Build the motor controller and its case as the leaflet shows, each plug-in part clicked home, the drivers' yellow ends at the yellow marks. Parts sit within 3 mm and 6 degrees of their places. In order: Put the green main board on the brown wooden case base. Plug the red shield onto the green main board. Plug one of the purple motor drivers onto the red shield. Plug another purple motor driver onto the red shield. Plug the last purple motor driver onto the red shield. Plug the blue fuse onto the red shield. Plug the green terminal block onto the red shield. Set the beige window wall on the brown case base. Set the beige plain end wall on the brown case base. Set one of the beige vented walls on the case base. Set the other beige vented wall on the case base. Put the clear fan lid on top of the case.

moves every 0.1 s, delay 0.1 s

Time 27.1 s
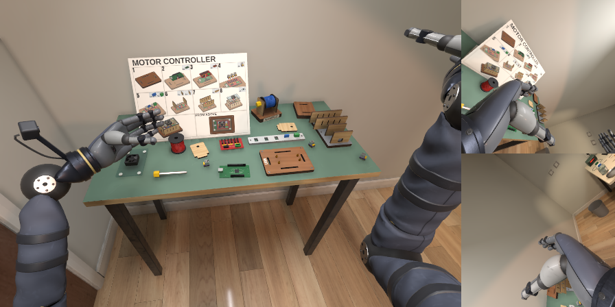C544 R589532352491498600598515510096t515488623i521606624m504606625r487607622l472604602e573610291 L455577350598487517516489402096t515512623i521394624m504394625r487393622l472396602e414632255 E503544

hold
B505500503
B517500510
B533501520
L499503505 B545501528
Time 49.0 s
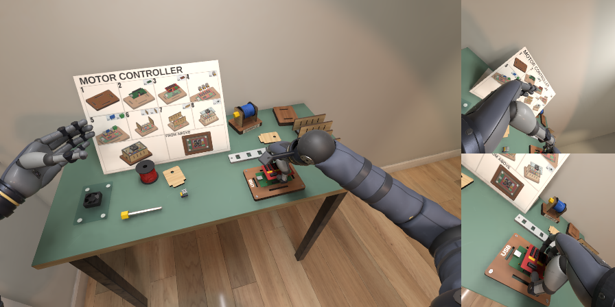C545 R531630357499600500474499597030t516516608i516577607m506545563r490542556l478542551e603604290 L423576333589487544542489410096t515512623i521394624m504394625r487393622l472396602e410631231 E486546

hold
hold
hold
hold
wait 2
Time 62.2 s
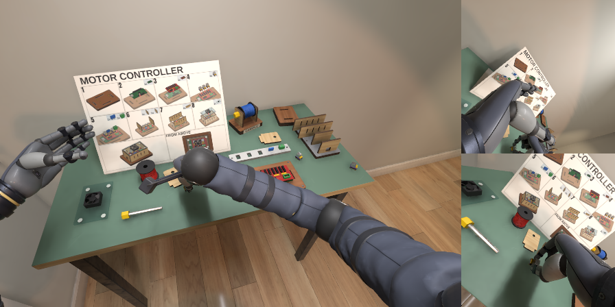C545 R468629343498600504456496590001t515536624i516559625m506544567r490540559l479540553e554613307 L424576333589487544542489410096t515512623i521394624m504394625r487393622l472396602e411631231 E486546

R546483512499475500500
R549487513500473500500m500500497r500501498
R550490514500472500500
R551493514499471501500m500501498r499501499l500501499
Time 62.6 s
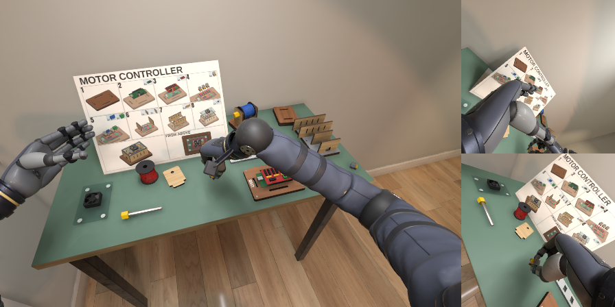C545 R489621349497600503423496564001t515536624i516559625m507544564r490542557l478541551e576605308 L423576333589487544542489410096t515512623i521394624m504394625r487393622l472396602e411631231 E486546

R552495514499471501500
R553498515499472500500
R552500515499472500500
R551501514500472501500
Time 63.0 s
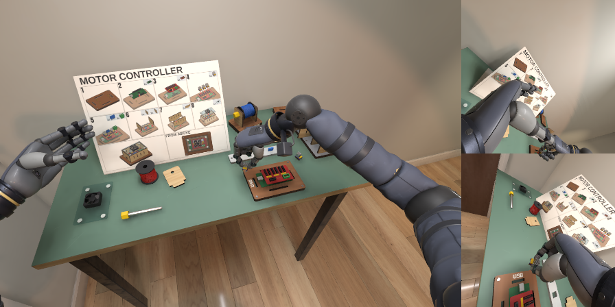C545 R512619355496600501404496526001t515536624i516559625m507545562r490542556l478542551e595596304 L423576333589487544542489410096t515512623i521394624m504394625r487393622l472396602e410631231 E486546

R549503513500472501500
R544507512500475500500
R537510510500479500500
R525514507499485499500
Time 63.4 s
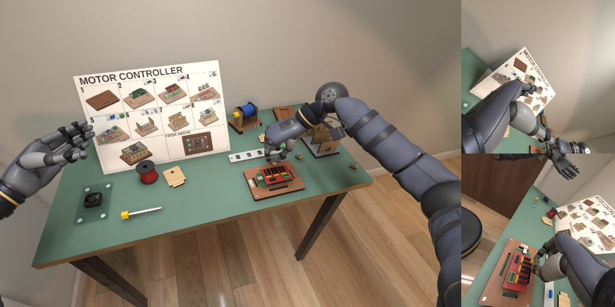C545 R530620360495600500400495492001t515536624i516559625m507545562r490542556l478542551e600591303 L423576333589487544542489410096t515512623i521394624m504394625r487393622l472396602e410631231 E486546

R514515504499492499500
R505511501500497499500
R501504500
hold
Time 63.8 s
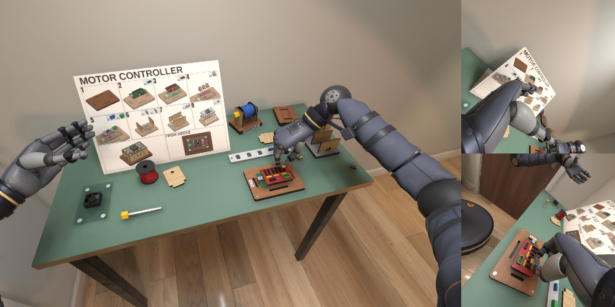C545 R538626362495600498403495477001t515536624i516559625m507545562r490542556l478542551e599591304 L423576333589487544542489410096t515512623i521394624m504394625r487393622l472396602e411631230 E486546

Rt502510497r500501500
hold
hold
hold
hold
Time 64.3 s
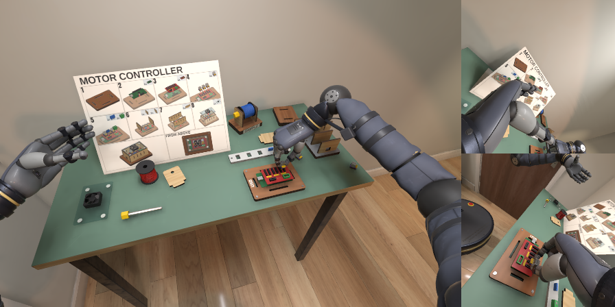C545 R538626362496600498403495477001t516536624i516559625m507545562r490543556l478542551e599591304 L423576333589487544542489410096t515512623i521394624m504394625r487393622l472396602e411631231 E486546

hold
R501501500
R501502500501501500500
R501504500
R501505500
hold
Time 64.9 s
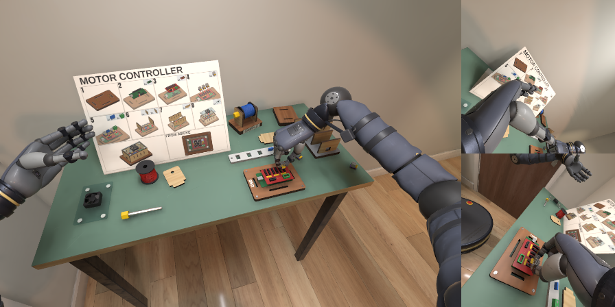C545 R538627362496600499403496478001t516536624i516559625m507545562r490543556l478542551e600592303 L423576333589487544542489410096t515512623i521394624m504394625r487393622l472396602e410631231 E486546

hold
R500502500
hold
Rt502512496i501488496m500500501
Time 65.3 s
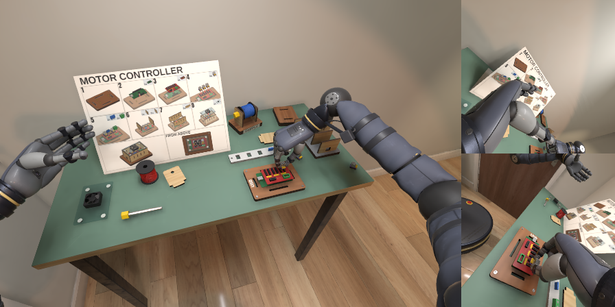C545 R538627362496600499403496478001t516536624i516559625m507545562r490543556l478542551e600592303 L423576333589487544542489410096t515512623i521394624m504394625r487393622l472396602e411631231 E486546

R500504499t503519493i503481493
R501505499i503481492
Rt503520492i503480492
hold
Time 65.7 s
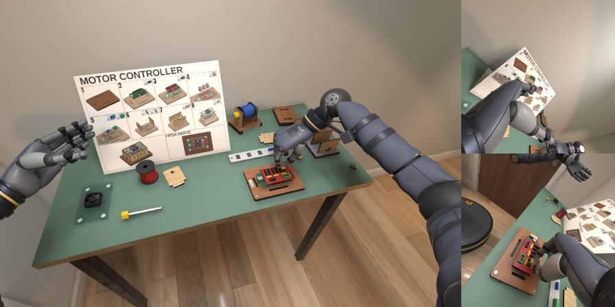C545 R538628362495600500403496478000t516537624i516559625m507545563r490543556l478542551e600592303 L424576333589487544542489410096t515512623i521394624m504394625r487393622l472396602e411631231 E486546

R500504500
hold
Rt503523490i504476489
Rt505532484i507469483
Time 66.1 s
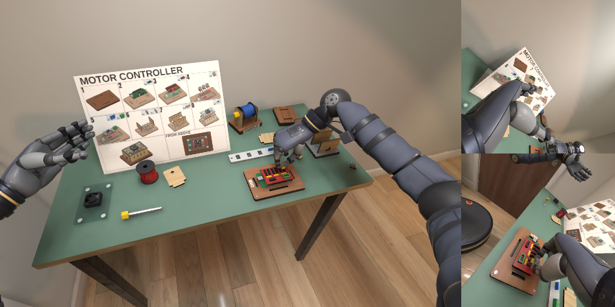C545 R538628362495600500403496478000t516537624i516559625m507545563r490543556l478542551e600592303 L423576333589487544542489410096t515512623i521394624m504394625r487393622l472396602e411631231 E486546

Rt505533483i507467482
R501507499
R501509499
R501511499
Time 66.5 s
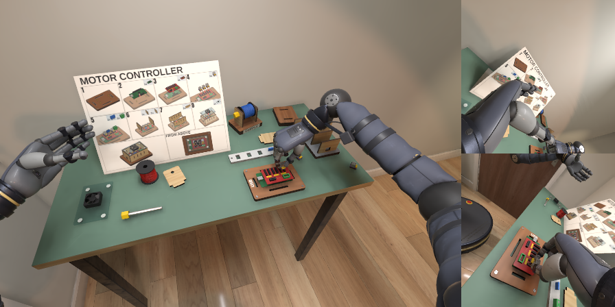C545 R538628362495600500403495478000t516538623i516558625m507545563r490543556l478542551e600592303 L424576333589487544542489410096t515512623i521394624m504394625r487393622l472396602e411631231 E486546

R501513499499500500500
hold
hold
hold
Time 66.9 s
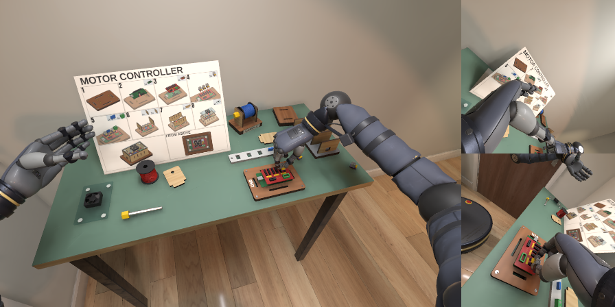C545 R538629362495600500403495478000t515538623i516559625m507545563r490543556l478542551e600593303 L424576333589487544542489410096t515512623i521394624m504394625r487393622l472396602e411631231 E486546

Li499500500m500507500r500502500
Li497500500m500533494r500520501l501508504
Li495500500m501556473r501552487l503537506
Li495500500m502552456r502563458l507561486
Lm502529460r502543447l506555457
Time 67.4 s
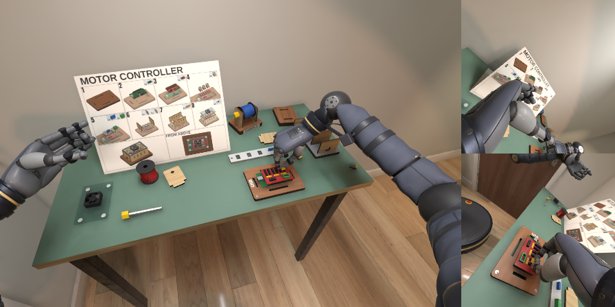C545 R538629362495600500403495478000t515538623i516559625m507545563r490543556l478542551e600593303 L424576333589487544542489410080t515512623i517395624m505439610r488431617l473419609e411631231 E486546

Lm501509477r502516459l505528453
Lm501503492r501502485
Lm500500495r500500498
Lm500500496r500500498l500499497
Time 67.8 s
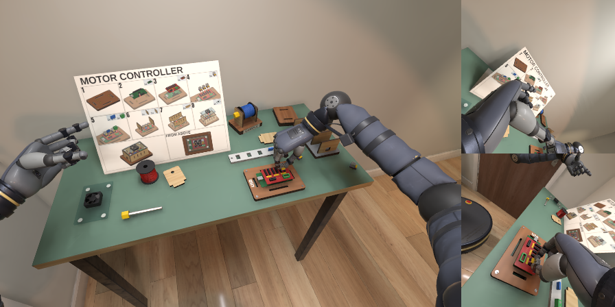C545 R538629362495600500403495478000t515538623i516559625m507545563r490543556l478542551e600593303 L424576333589487544542489410071t515512623i515395624m506457578r490461569l479461562e411631231 E486546

Lt500499500i500502501r500499497
L509501503501501502500t500491502i500515502m500500499
L523501506502501504500t500489501i500517501
L533502508503503508500t500485501
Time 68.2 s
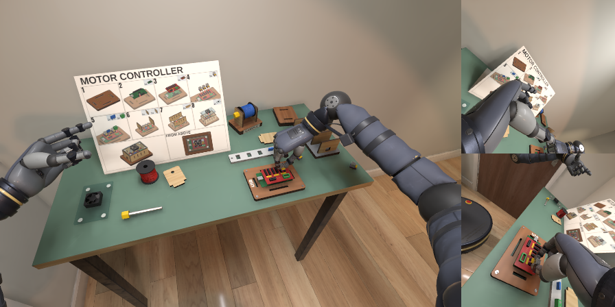C545 R538629362495600500403495478000t515538623i516558625m507545563r490543556l478542551e600593303 L426576334590488543542491410062t515508624i515404626m506457574r490460567l478461560e411632231 E486546

L537503509505505512500t500488500i500510500
L535503508507506515500t500489500i500513500
L531503507508505516500t500488500i500513500
L528504507508505516500t500489500i500512500
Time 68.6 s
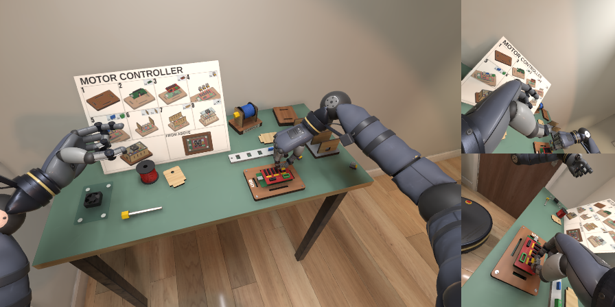C545 R538629362495600500403495478000t515538623i516559625m507545563r490543556l478542551e600593303 L442578337593502536536506407039t515492625i515420625m506457574r490460567l478461560e413632235 E486546

L526504507507506516500t500490500i500512500
L524504507507506516500t500491500i500511500
L523505506507506516500t500491500
L523505506507506515500t500490500i500505500e498496514
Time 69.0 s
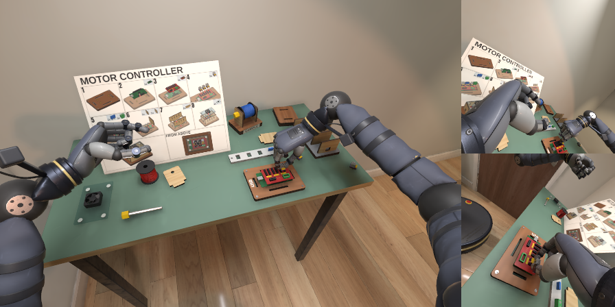C545 R538629362495600500403495478000t515538623i516559625m507545563r490543556l478542551e600593303 L453580339593521529524525406020t515480625i515434625m506457574r490460567l478461560e411630241 E486546

L523504506507506515500t500489500i500504500
L522504506507506516500t500491498i501511497m500500499r500500498l501500499
L521505505508505516500t500497500i500502500m500499500r500500499l501500500
L521505505508505516500t500493498i501507498m500500499
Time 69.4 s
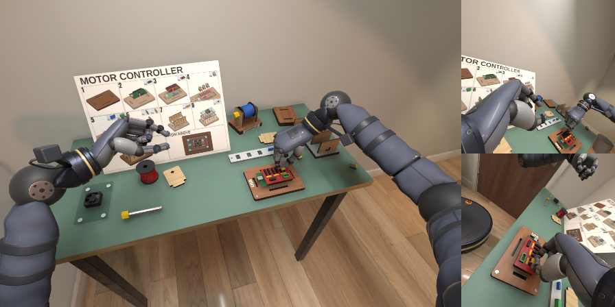C545 R538629362495600500403495478000t515538623i516559625m507545563r490543556l478542551e600593303 L462582340588540524508539408004t515468624i516442624m506456574r490460566l479461559e409627247 E486546

L521505505507506516500t502483494i503514494m500500497r500500498l500500498
L521505505507506515500t500497499i500502499m500501500r500500501l500501500
L520506505507506515500t499505502i498491503m500500501r500500501l500500501
L520506504507506516500
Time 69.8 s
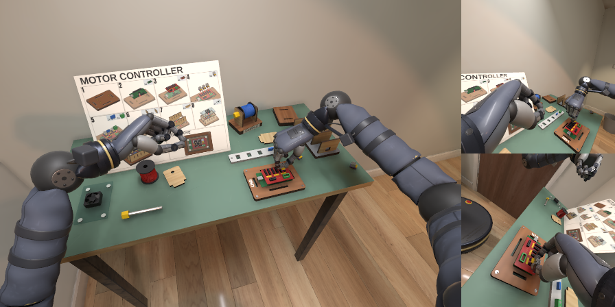C545 R538629362495600500403495478000t515538623i516558625m507545563r490543556l478542551e600593303 L471585342579557523489549414000t516461622i517447623m506457573r490460565l479461559e408624254 E486546

L520506504508505516500
L520506504508505515500i500498500
L520506504507506515500
L520507504507506516500
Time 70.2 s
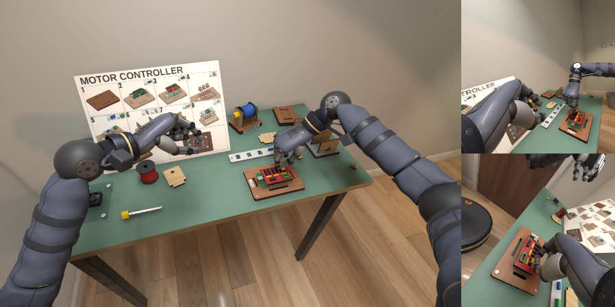C545 R538629362495600500403495478000t515538623i516559625m507545563r490543556l478542551e600593303 L480588343566571524470554422005t515467624i516439625m506456574r490460566l479461560e407620261 E486546

L519508505508506516500
L519508504508506516500
L519507504507506516500
L519508504507505515500
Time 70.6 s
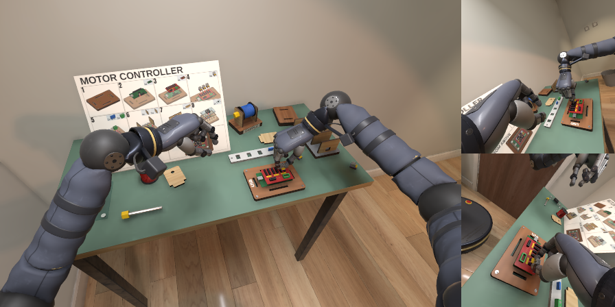C545 R538629362495600500403495478000t515538623i516558625m507545563r490543556l478542551e600593303 L487592345549583528449553432005t515468624i516439625m506456574r490460566l479461560e408615269 E486546

L519509504507505515500
L519510503507506516500
L519510503508506516500
L519510503508506515500
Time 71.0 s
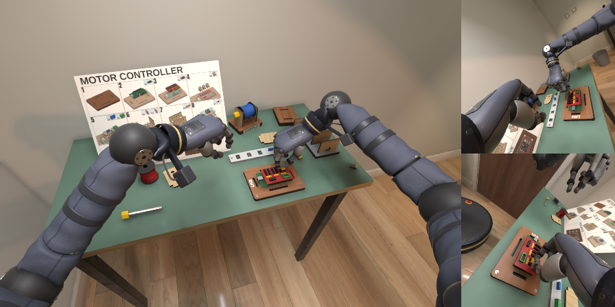C545 R538629362495600500403495478000t515538623i516559625m507545563r490543556l478542551e600593303 L495596346531589534432546443005t515468624i516439625m506456574r490460566l479461560e411611276 E486546

L519511503507506515500e504485516
L519512503507506516500e502481517
L518513503508505516500e507485515
L518513503508506515500
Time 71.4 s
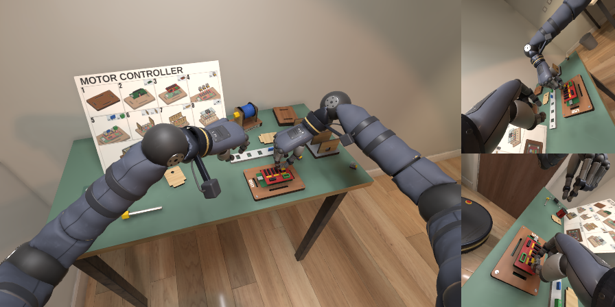C545 R538629362495600500403495478000t515538623i516559625m507545563r490543556l478542551e600593303 L502601347513589543418534454005t515468624i516439625m506456574r490460566l479461560e414605283 E486546

L518515503507506515500
L517517503507506516500
L517519503507506516500
L517522503507506515500
